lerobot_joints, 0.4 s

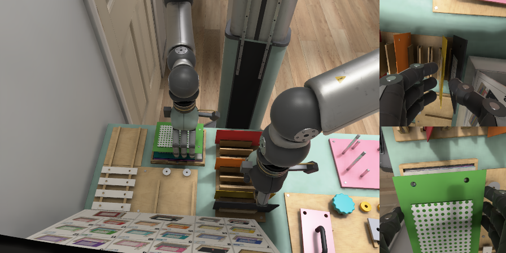R joints -17 6 -17 112 -2 -93 8, 347 -147 63, 3 0 -100, 98 21 3, 105, tips 0 -62 145, 23 61 146, 0 61 147, -23 61 147. L joints 87 15 -117 85 -63 6 -9, 499 74 166, -11 -2 -99, 97 20 -12, 16, tips 0 17 145, 23 -16 147, 0 -16 147, -23 -15 146. Torso joints 913. Base. Camera 793 0 783, -55 -17 -82, -26 96 -2
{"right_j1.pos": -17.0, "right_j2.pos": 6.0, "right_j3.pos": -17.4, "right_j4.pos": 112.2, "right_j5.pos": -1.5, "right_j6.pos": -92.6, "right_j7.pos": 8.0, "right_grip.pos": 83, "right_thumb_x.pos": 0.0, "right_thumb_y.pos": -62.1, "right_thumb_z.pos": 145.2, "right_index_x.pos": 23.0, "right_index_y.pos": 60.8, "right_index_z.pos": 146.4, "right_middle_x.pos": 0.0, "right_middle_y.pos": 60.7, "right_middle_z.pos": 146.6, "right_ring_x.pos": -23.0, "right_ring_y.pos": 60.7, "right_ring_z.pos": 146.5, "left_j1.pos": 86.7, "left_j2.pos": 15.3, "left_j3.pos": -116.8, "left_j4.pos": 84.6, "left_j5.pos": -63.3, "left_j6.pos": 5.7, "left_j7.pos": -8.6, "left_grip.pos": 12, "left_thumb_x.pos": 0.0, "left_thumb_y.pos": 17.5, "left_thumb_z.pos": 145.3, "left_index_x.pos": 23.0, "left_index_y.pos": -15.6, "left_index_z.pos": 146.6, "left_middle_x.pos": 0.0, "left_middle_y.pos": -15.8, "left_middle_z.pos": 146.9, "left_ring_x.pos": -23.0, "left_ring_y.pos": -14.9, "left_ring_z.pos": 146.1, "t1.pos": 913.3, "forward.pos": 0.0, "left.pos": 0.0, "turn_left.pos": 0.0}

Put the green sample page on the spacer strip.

{"right_j1.pos": -17.2, "right_j2.pos": 6.0, "right_j3.pos": -17.0, "right_j4.pos": 111.5, "right_j5.pos": -1.6, "right_j6.pos": -91.7, "right_j7.pos": 7.7, "right_grip.pos": 72, "right_thumb_x.pos": 0.0, "right_thumb_y.pos": -53.3, "right_thumb_z.pos": 146.4, "right_index_x.pos": 23.0, "right_index_y.pos": 56.4, "right_index_z.pos": 147.0, "right_middle_x.pos": 0.0, "right_middle_y.pos": 55.0, "right_middle_z.pos": 147.6, "right_ring_x.pos": -23.0, "right_ring_y.pos": 56.1, "right_ring_z.pos": 147.1, "left_j1.pos": 86.7, "left_j2.pos": 15.3, "left_j3.pos": -116.8, "left_j4.pos": 84.6, "left_j5.pos": -63.3, "left_j6.pos": 5.8, "left_j7.pos": -8.6, "left_grip.pos": 12, "left_thumb_x.pos": 0.0, "left_thumb_y.pos": 17.4, "left_thumb_z.pos": 145.3, "left_index_x.pos": 23.0, "left_index_y.pos": -16.1, "left_index_z.pos": 146.5, "left_middle_x.pos": 0.0, "left_middle_y.pos": -15.9, "left_middle_z.pos": 146.8, "left_ring_x.pos": -23.0, "left_ring_y.pos": -14.9, "left_ring_z.pos": 146.1, "t1.pos": 913.3, "forward.pos": -0.1, "left.pos": -0.1, "turn_left.pos": 0.0}
